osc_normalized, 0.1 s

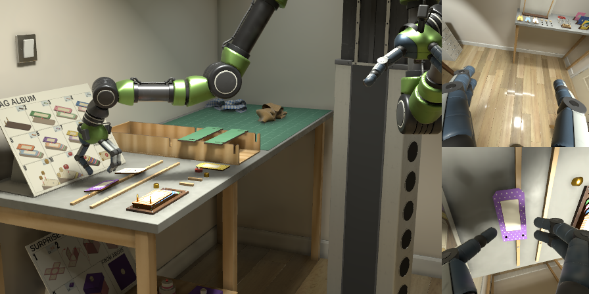R 549 -511 52, -6 21 -98, -41 89 21, 57, tips 0 -38 135, 12 36 137, -12 37 137. L 490 418 395, 76 31 -57, 38 -92 1, 126, tips 0 75 145, 12 -74 147, -12 -74 147. Base. Camera 1527 956 547, -69 -68 -24, -70 71 0

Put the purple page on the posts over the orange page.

[0.000, -0.004, -0.004, -0.004, 0.002, -0.003, 0.09, 0.000, 0.000, 0.000, 0.000, 0.000, 0.000, 0.000, 0.000, 0.000, 0.000, 0.000, 0.000, 0.000, 0.000, 0.000, -1.00, 0.000, 0.000, 0.000, 0.000, 0.000, 0.000, 0.000, 0.000, 0.000, 0.000, 0.000, 0.000]
